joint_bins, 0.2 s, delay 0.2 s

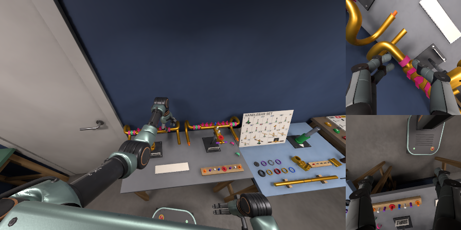R joints -40 14 128 12 -88 -85, 203 -271 944, -2 2 -100, -6 100 2, 126, tips 0 -75 146, 12 74 147, -12 74 147. L joints 42 -12 51 0 -90 -27, 626 86 1026, 3 -17 -99, -82 56 -12, 41, tips 0 27 146, 12 -33 146, -12 -27 148. Torso joints 932. Base. Head 6 47. Camera 132 8 1693, 68 7 -73, 11 -99 0

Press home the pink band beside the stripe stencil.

128 128 128 128 128 128 255 128 128 128 128 128 128 128 128 128 128 128 128 128 128 128 45 128 123 127 128 128 128 128 131 127 128 128 128 128 128 128
